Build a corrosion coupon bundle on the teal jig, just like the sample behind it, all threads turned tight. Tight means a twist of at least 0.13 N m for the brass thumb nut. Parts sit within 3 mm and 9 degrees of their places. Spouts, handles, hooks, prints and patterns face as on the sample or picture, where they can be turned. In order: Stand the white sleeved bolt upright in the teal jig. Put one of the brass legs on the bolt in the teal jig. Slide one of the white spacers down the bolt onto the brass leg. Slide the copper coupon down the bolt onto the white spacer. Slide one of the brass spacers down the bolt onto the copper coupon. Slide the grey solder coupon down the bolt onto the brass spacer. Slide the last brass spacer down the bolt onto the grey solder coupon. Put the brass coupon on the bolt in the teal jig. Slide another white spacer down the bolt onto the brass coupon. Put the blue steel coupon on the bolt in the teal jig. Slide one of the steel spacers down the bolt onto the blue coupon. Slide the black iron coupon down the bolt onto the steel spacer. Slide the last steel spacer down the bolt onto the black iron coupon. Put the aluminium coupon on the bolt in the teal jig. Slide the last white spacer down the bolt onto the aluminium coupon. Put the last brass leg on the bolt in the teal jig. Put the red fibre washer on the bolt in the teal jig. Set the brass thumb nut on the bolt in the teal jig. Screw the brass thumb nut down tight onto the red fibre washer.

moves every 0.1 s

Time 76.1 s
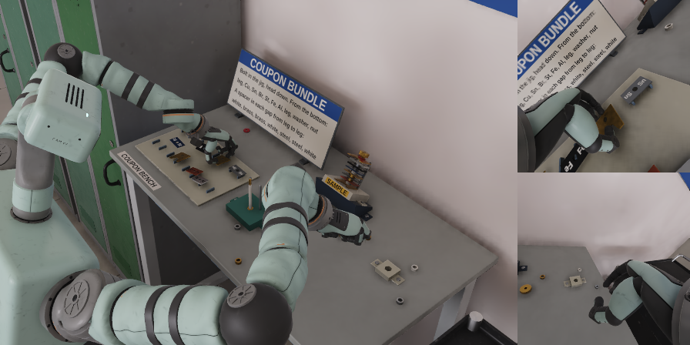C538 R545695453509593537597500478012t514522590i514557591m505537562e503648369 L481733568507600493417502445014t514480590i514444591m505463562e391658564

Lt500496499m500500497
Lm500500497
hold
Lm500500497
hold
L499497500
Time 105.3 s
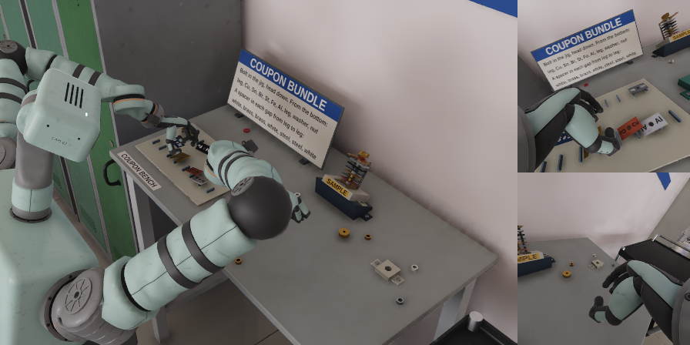C538 R524704479521591535588498452011t515523591i514555592m506537562e504638410 L459721561528591469429498430020t513483590i514438592m505464562e359656563

R533485459499488501500 L504510492500509499500
R533484459499488501500 L501504495500505499500
R532484461499489501500
R529486465499490501500 L499498499
R525488470499492500500
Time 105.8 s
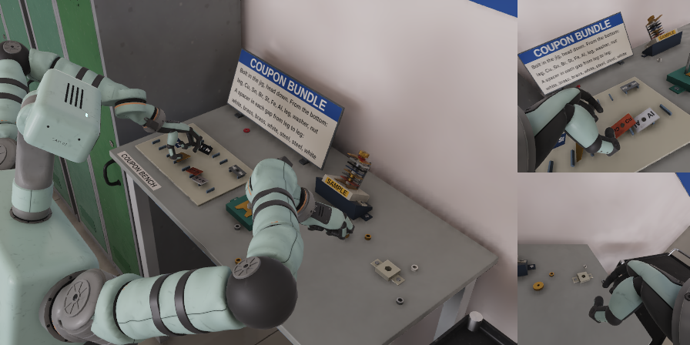C538 R541697459511592537596500473011t515523591i514555592m506537562e505644377 L460723560527591468424499435020t513483590i514438592m505464562e361657564

R519491477499494500500
R512493485499496500500
R505496493500498500500
hold
R499498499
R499498499
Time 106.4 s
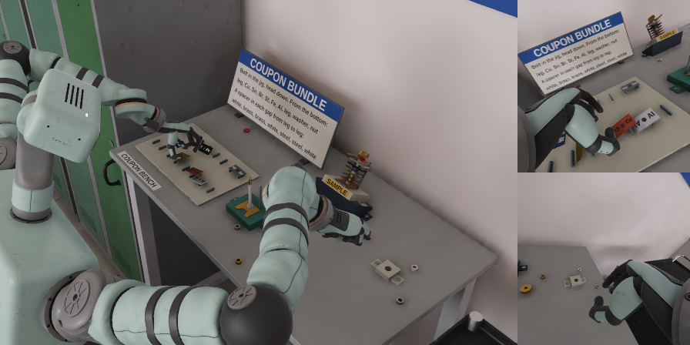C538 R545695453508593537598500478011t515523591i514555592m506537562e503648369 L460723560527591468424499435020t513483590i514438592m505464562e361657564

hold
hold
R498499500 L499499500
L499500500500500501500
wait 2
L499498499
hold
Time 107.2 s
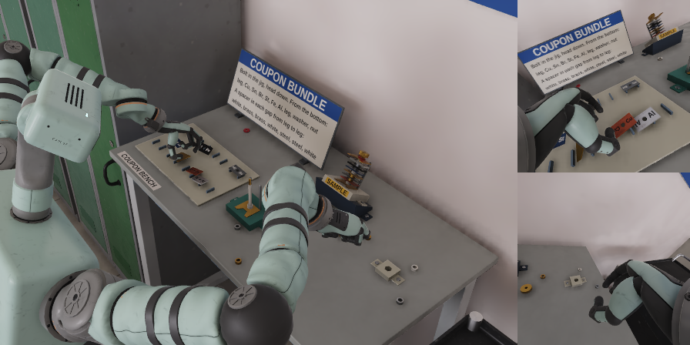C538 R545695454508593537597500478011t515523591i514555592m506537562e503648369 L460723560526591468424498435020t513483590i514438592m505464562e361657564

L501503497
L505511492
L506517490
L505518492
L503514495500500499500
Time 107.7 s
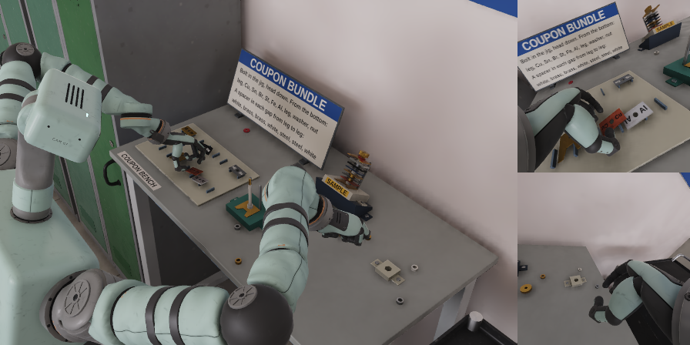C538 R545695454508593537597500478011t515523591i514555592m506537562e503648369 L463731556526591468424498435020t513483590i514438592m505464562e366659566

L500510498
L499505499
L499501500
hold
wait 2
Lt501495500i501505500
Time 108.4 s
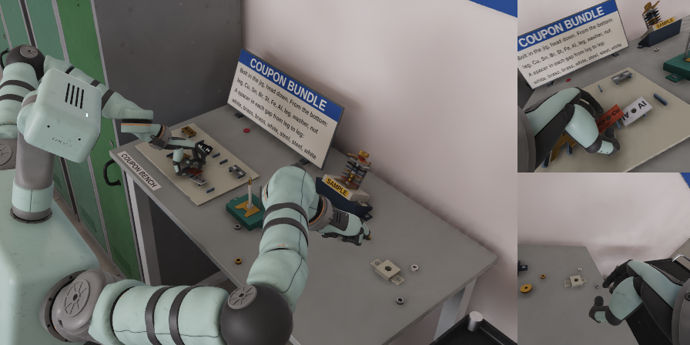C538 R545695454508593537597500478011t515523591i514555592m506537562e503648369 L463733556527591467424499435020t513483590i514438592m505464562e367660566

hold
Li501505500
Li500505500
Li500505500
Lt500499500i500505500
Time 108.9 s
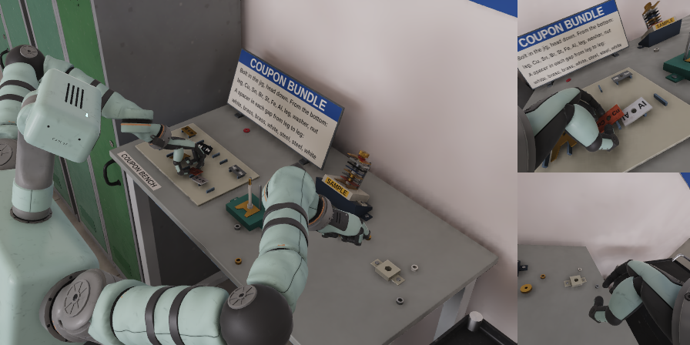C538 R545695454508593537597500478011t515523591i514555592m506537562e503648369 L463733556527591467424499435011t514478591i514445592m505464562e367660566

Lt500502499i500501499
L499499499t500499499i501502498m500500499
Lt500498499i501503498m500500497
Lt500496500i500504499
Lt500497499i500504499m500500497
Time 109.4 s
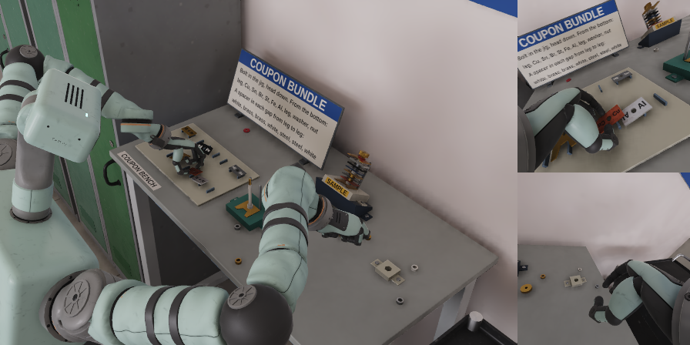C538 R545695453508593537597500478011t515523591i514555592m506537562e503648369 L463733556527591467424499435011t514478590i515446591m505464559e367660566

Lm500500497
hold
Lm500500498
hold
L499497499
L499494499
L500489500m500499499
